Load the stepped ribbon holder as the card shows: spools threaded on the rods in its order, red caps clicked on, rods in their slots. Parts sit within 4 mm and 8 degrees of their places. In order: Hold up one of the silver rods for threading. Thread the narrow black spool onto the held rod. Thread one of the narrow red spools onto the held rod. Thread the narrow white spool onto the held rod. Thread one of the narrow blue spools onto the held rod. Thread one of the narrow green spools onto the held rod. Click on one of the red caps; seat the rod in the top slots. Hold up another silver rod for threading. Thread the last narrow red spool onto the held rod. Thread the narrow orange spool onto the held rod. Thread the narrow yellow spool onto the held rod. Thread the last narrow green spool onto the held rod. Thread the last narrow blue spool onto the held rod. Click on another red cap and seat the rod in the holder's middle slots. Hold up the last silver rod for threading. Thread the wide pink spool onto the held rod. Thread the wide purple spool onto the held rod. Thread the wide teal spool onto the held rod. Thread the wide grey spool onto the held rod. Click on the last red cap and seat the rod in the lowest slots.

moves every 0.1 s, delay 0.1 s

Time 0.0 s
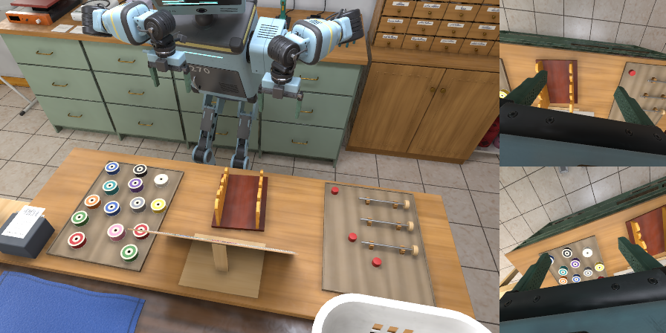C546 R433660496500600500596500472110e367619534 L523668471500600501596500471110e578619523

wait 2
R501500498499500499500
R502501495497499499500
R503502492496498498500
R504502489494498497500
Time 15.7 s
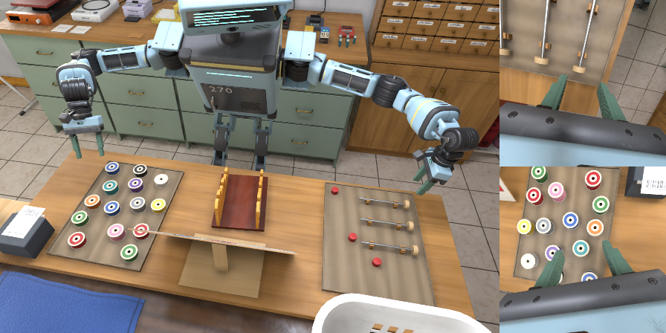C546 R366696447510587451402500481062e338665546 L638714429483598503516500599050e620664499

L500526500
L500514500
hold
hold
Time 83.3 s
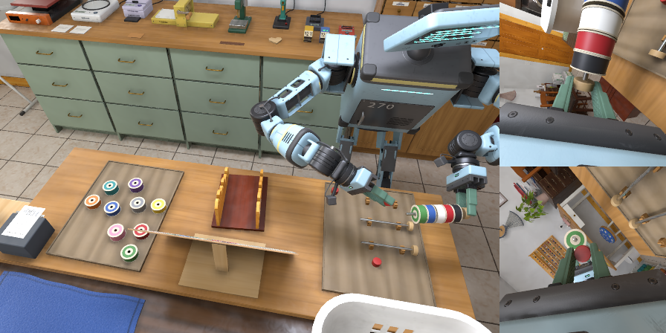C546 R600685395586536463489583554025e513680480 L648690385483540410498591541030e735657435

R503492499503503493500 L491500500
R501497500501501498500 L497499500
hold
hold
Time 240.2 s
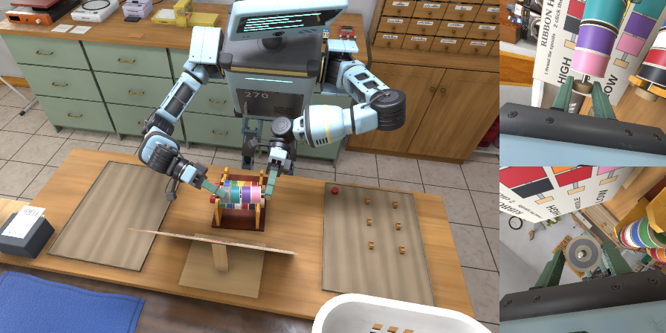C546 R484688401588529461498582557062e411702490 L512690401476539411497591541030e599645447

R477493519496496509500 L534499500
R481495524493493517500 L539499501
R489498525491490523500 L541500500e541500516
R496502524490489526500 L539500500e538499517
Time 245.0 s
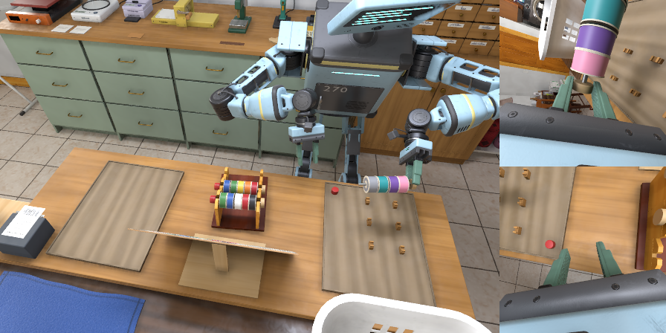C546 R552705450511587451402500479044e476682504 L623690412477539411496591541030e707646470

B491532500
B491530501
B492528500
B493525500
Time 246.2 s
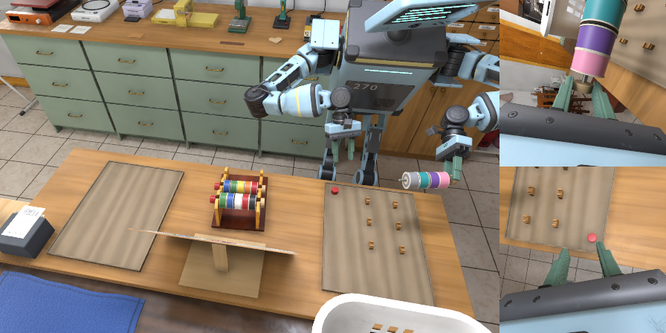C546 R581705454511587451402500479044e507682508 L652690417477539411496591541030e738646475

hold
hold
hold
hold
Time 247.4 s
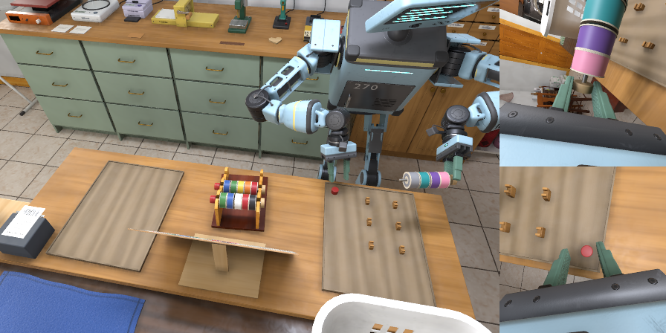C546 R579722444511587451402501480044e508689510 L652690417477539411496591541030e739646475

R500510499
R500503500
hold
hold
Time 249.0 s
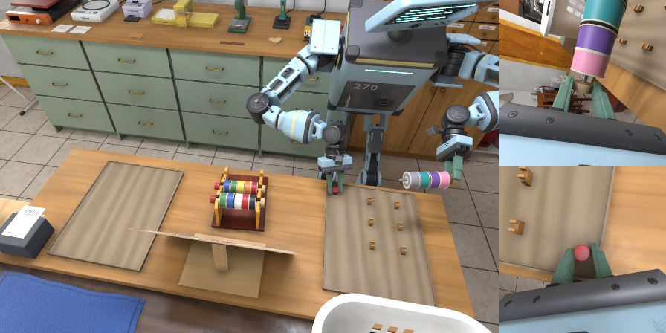C546 R578735443510586450402500480025e508695514 L652690417477539411496591541030e739647475

hold
hold
hold
hold
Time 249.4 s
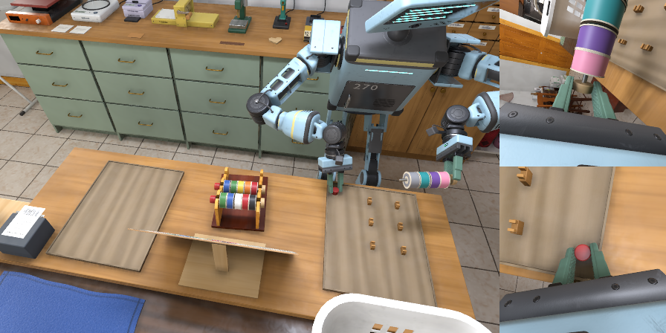C546 R579735443510586451402500480025e509695513 L652690417477539411496591541030e739647475

R501490500501500499500
R501477500501501498500
R504465497503504491500
R507462494507507484500
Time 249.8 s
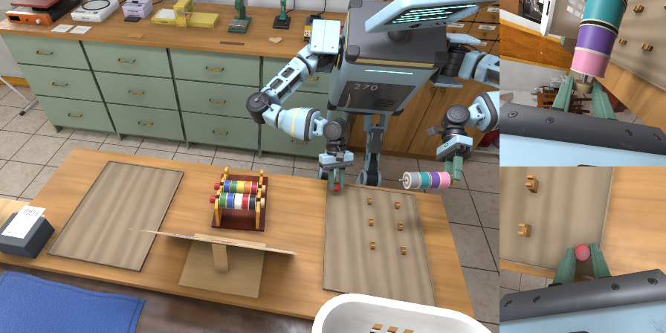C546 R579729443512587452402503482025e508693512 L652690417477539411496591541030e739647475

R509467491510509478500
R512473489511510474500
R512475489511510473500
R512474489511511473500
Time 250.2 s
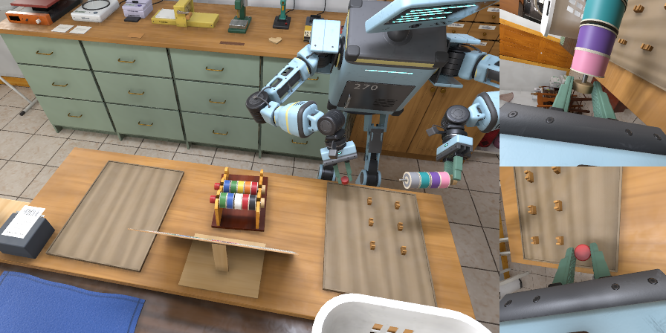C546 R584715439535585462407538499025e509690510 L652690417477539411496591541030e739647475

R512474488511511472500e503502499
R512474488511511472500
R511473488511511473500
R511473488511511473500 L498500500
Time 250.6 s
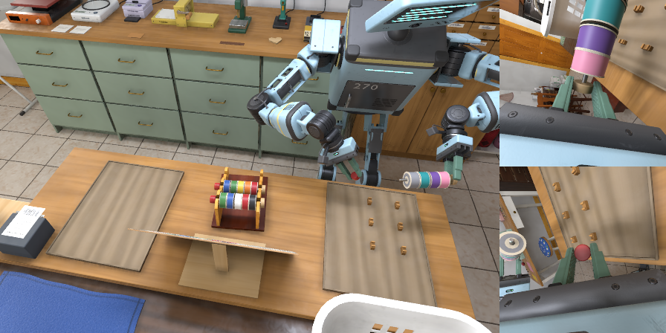C546 R589703434563571468432570522025e510692510 L652690417477539411496591541030e739646475

R510472487511511473500 L491500500
R510472487511511473500 L483500500
R509473487511511473500 L479500500
R508474487510510475500 L479499499
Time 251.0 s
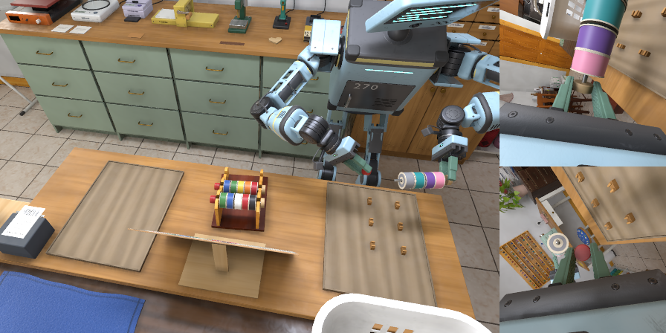C546 R593691429582547467469584545025e514696509 L647690417477539411496591541030e735646472

R506479490508508480500 L481499499
R505485493506506486500 L485499500
R503493496503503492500 L492499501e492496496
R501497499 L497499501
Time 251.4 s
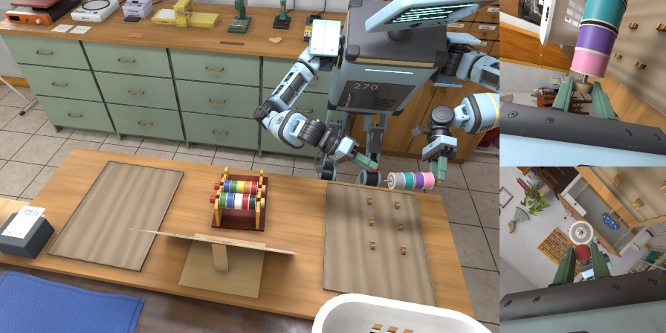C546 R596683425588529462497582557025e517700509 L640690416477539411496591541030e728647468

R500500501500500500500
L500500500
R500500500
R500501498
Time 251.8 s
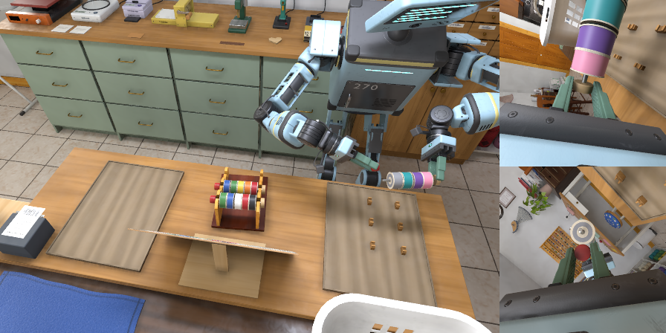C546 R596682425588528462498582557025e517701509 L640690416477539411496591541030e727646468

R501507491 L499500499
R501513483 L498500498500501501500
R500514480
R500511483
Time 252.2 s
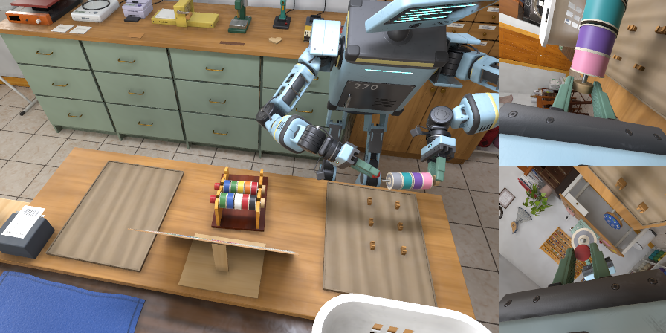C546 R596686420588528463498582557025e520701507 L639690416476539411496591541030e726646468

R500507491
hold
hold
R500500500 L500499500
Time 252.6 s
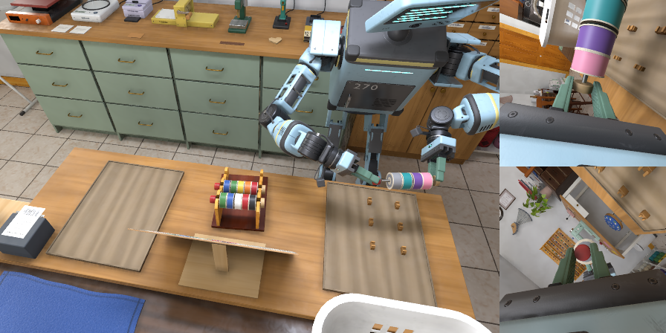C546 R596688416588528462498582557025e522701505 L639690416476539411496591541030e727646468

hold
L499499500
L497499500
L495499500
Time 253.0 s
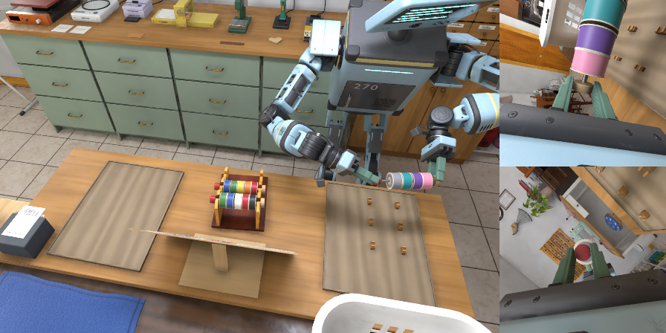C546 R597688416588528462498582557025e522701505 L639690416476539411496591541030e726646468

L495499500
L496499500
L496499500
L495499500
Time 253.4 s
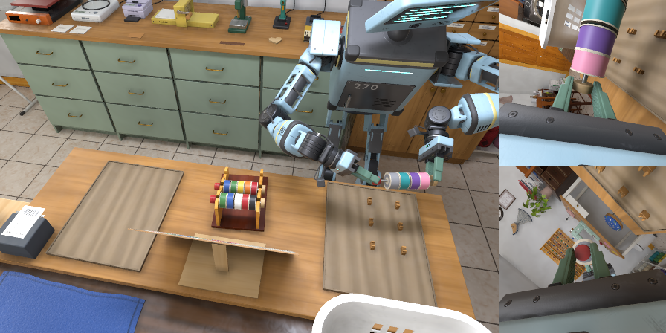C546 R596688416588528462498582557025e522701505 L637690415476539411496591541030e725646467

L495500500
hold
R500500500
hold
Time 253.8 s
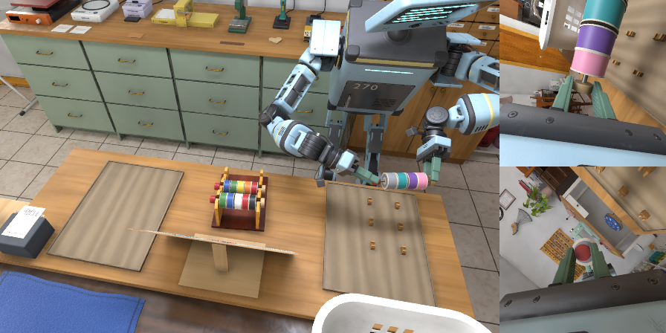C546 R596688416588528462498582557025e522701505 L635690415476539411496591541030e723646466

hold
L499499500
L496499500
L494499500
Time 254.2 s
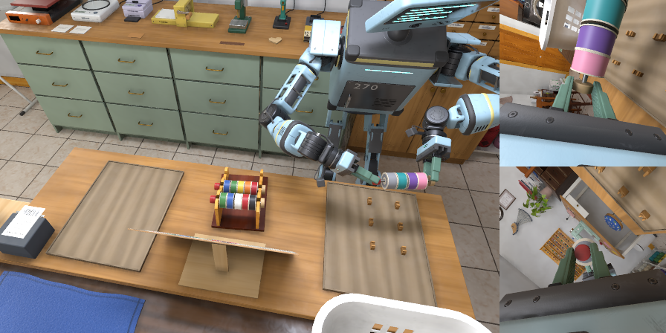C546 R596688416588528462498582557025e522701505 L635690415476539411496591541030e723646466

L494500500
L494500500
L493499500
L491499501
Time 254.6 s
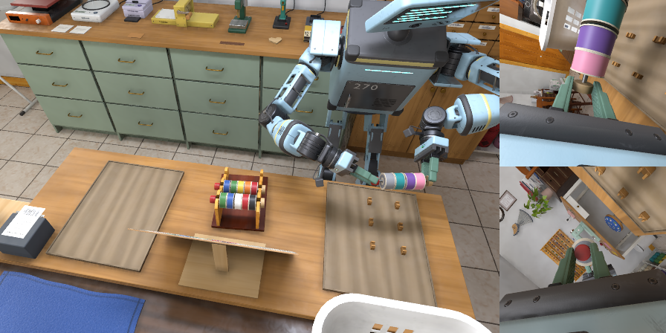C546 R595688416588529462498582557025e522701505 L634690415476539411496591541030e721646466

L490500501
L489500501
L488499502
L487499502
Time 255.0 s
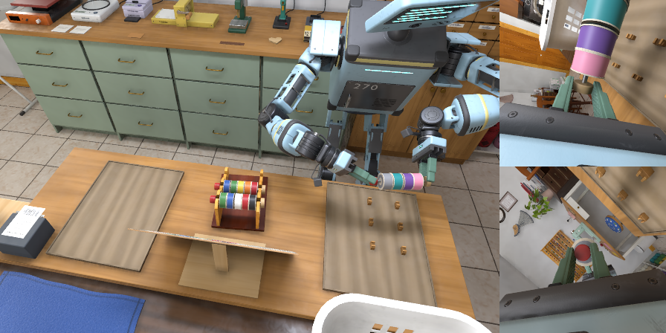C546 R594688416587529461498582557025e521701505 L632690415478539411496591541030e719646465

L486499502
R501500500500500500500 L501499502500501501500
L502499502500502501500
L502500500
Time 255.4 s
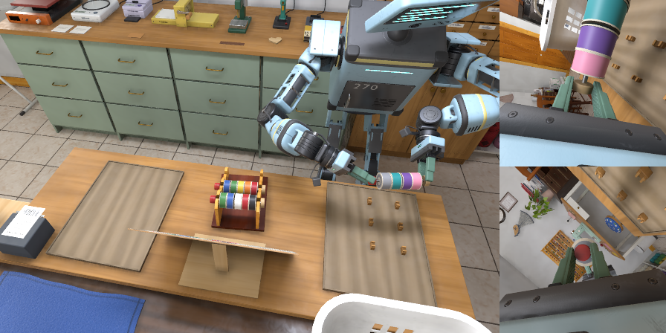C546 R594688416587529461499582557025e521701505 L631690415478539411495591541030e718646464

hold
hold
hold
L501500502500501500500
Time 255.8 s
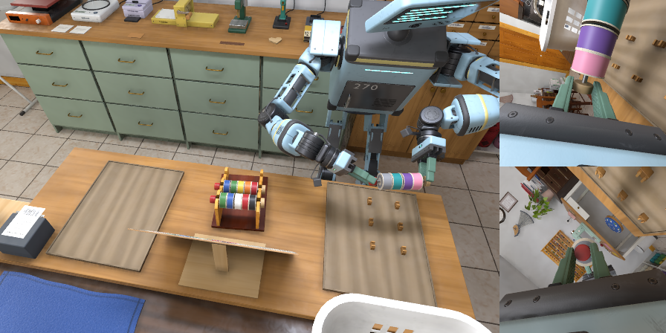C546 R594688416587529461499582557025e521701505 L632690415477539411495591541030e719647465

L503500502500502500500
L505500501
L507500500
R499500500500500500500 L499500500500500500500
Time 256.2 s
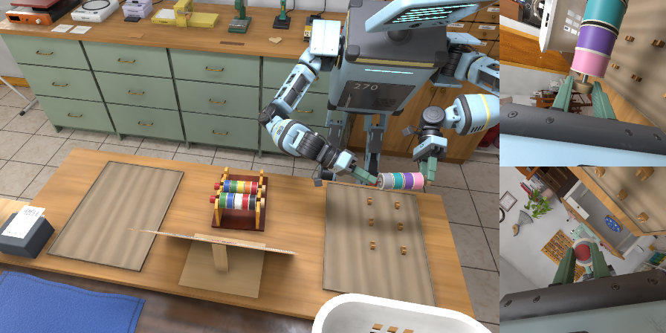C546 R595689416588529461498582557025e521701505 L632690415475539411496591541030e720647465

R498500500
hold
hold
hold
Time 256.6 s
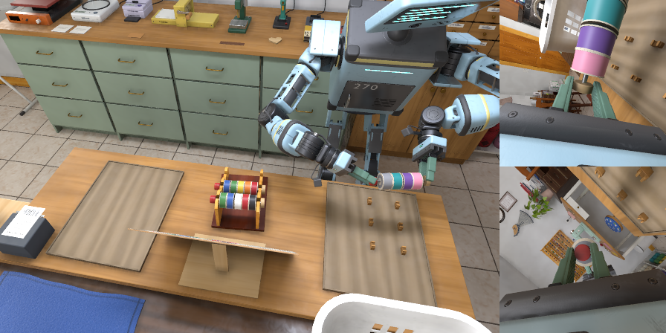C546 R594689416588529461498582557025e521701505 L632690415475539411496591541030e720647465

hold
L501500500500497498500
L501500500500495497500
L500500500500494497500
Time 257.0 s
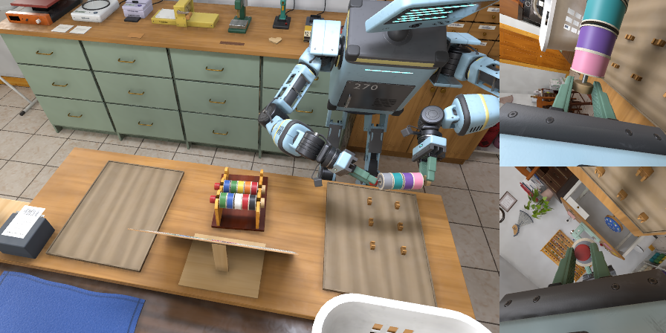C546 R594689416588529461498582557025e521701505 L632690415478539411496591541030e719647465

L500500499500494498500
L501500500500495498500
L501500500500495498500
hold
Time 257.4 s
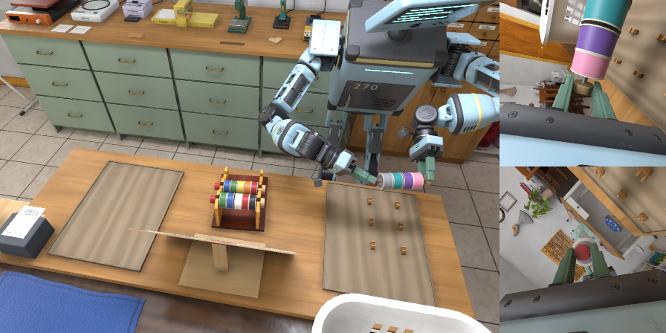C546 R594689416588529461498582557025e521701505 L632690415486540409496591541030e715646464

hold
hold
L500500500500499500509
hold
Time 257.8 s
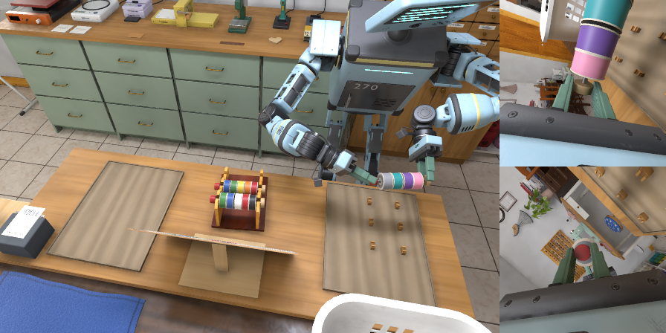C546 R594689416588529461498582557025e521701505 L632690415488540409496591541030e713646463

L500500500500500500500
L501499500
L503499500
L503500500
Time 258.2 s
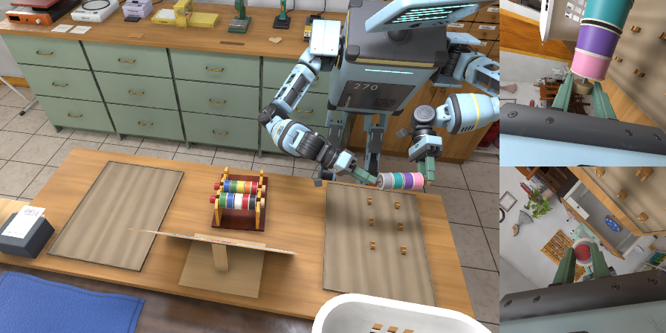C546 R595689416588529461498582557025e521701505 L633690415488540409496591541031e713646463

L503500500
L504500500
L505500500
hold
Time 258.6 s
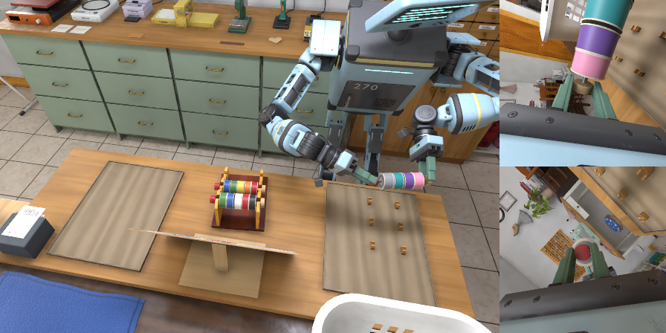C546 R595689416588529462498582557025e522701505 L633690415488540409496591541031e714646463

hold
hold
L502500500500499499490
L501500500
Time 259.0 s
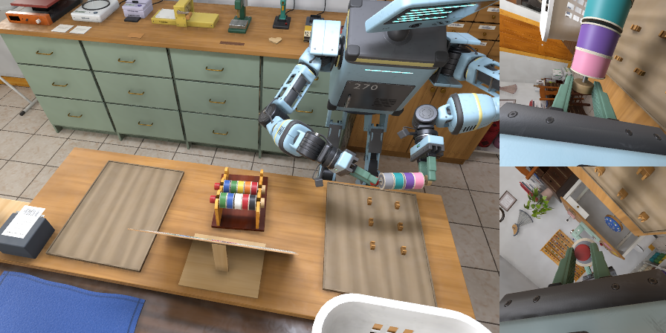C546 R595689416588529462498582557025e522701505 L634690415488540409496591541031e715646464

hold
hold
hold
R500500500500500500500
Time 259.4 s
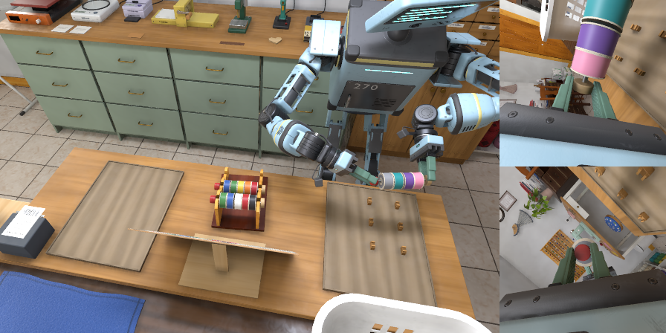C546 R595689416588529462498582557025e522701505 L633690416488540409496591541030e714646464

hold
hold
hold
R500500500
